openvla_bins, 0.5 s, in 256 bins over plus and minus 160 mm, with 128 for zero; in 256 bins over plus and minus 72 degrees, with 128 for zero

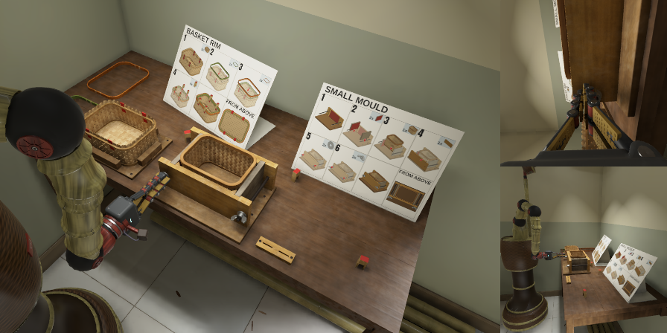R -258 36 999, 50 -62 60, -7 67 74, 0. Base. Camera 869, 6 -66 -75

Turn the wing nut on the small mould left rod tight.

125 153 156 128 128 128 1 128 128 128
